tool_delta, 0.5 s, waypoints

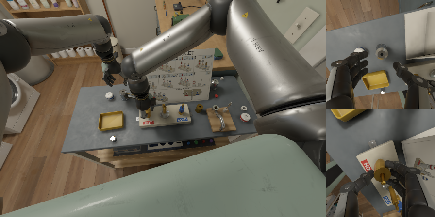R -84 580 343, 3 100 7, 20 -8 98, 32, tips 0 -23 145, 23 18 145, 0 27 147, -23 15 144. L -249 528 500, 0 100 1, 98 0 -18, 58, tips 0 39 145, 23 -37 146, 0 -37 147, -23 -37 146. Base. Head -16 58. Camera 670, 0 85 53, 100 0 0

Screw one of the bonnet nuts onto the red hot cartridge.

R500500504500500500485t500511497i500499500m500482494r500499500 L500500500500500500499t500500500i500500500m500500500r500500500 B500500500 E501500
